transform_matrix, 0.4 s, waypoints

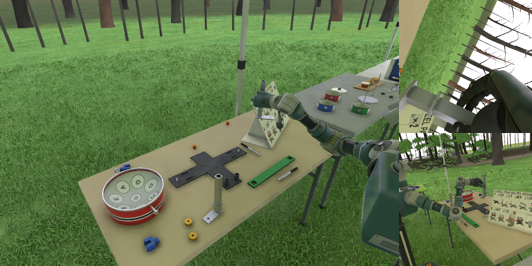R 602 -426 315, 33 -89 -31, 94 35 0, 17, tips 14 28 124, 24 61 125, 6 61 126, -10 43 56, -22 42 51. Base. Camera 246 694 822, 47 -71 -52, -84 -54 -1
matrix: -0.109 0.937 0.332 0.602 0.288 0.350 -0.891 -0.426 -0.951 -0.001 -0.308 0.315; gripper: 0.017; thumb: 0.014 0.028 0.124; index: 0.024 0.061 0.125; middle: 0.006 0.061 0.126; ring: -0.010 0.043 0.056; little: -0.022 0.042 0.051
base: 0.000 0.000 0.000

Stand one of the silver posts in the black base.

matrix: -0.219 0.684 0.696 0.652 0.197 0.729 -0.655 -0.362 -0.956 -0.007 -0.295 0.229; gripper: 0.002; thumb: 0.014 0.041 0.121; index: 0.023 0.056 0.123; middle: 0.005 0.054 0.123; ring: -0.010 0.042 0.056; little: -0.021 0.041 0.052
